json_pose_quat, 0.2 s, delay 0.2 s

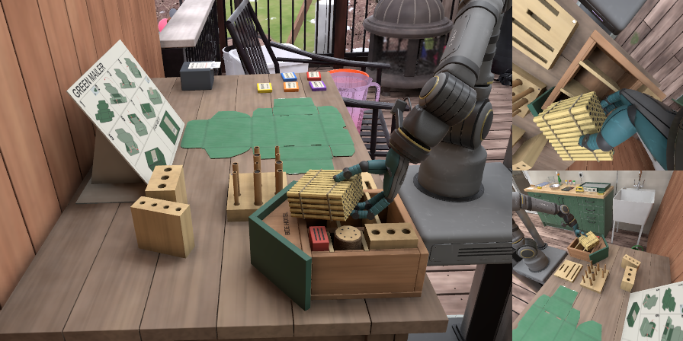R 339 235 980, 93 -9 -35, -33 18 -93, 43, tips 13 10 105, 17 65 105, 3 66 105. Base. Camera 483 894 1400, 1 -87 -49, -100 1 -3
{"arm": {"position": [0.339, 0.235, 0.980], "rotation": [0.413, -0.504, 0.649, -0.393], "gripper": 0.043, "thumb": [0.013, 0.010, 0.105], "index": [0.017, 0.065, 0.105], "middle": [0.003, 0.066, 0.105]}, "base": [0.000, 0.000, 0.000]}

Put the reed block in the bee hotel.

{"arm": {"position": [0.339, 0.234, 1.014], "gripper": 0.028, "thumb": [0.015, 0.041, 0.096], "index": [0.017, 0.045, 0.100], "middle": [0.003, 0.054, 0.102]}}
